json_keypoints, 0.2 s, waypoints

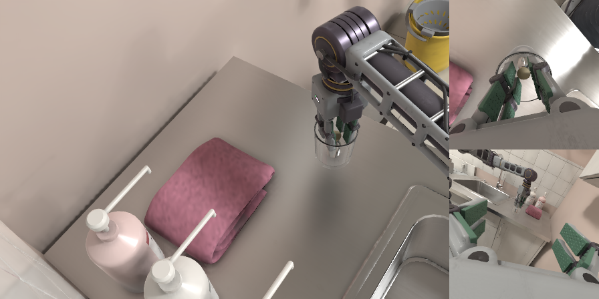R 535 -58 248, -23 97 -7, 96 24 12, 112. L 405 499 81, -1 -1 -100, -57 -82 1, 23. Camera 204 945 770, 43 -36 -83, -78 -61 -14
{"right": {"points": [562.2, -174.6, 256.6, 470.9, -73.9, 240.5, 598.1, -42.5, 255.7]}, "left": {"points": [405.6, 500.0, 200.9, 392.3, 481.3, 81.2, 416.9, 516.5, 80.7]}}

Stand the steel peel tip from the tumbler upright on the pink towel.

{"right": {"points": [562.3, -175.0, 256.5, 471.0, -74.2, 240.4, 598.2, -42.8, 255.7]}, "left": {"points": [403.9, 500.0, 201.4, 398.6, 491.2, 81.4, 410.0, 507.6, 81.4]}}
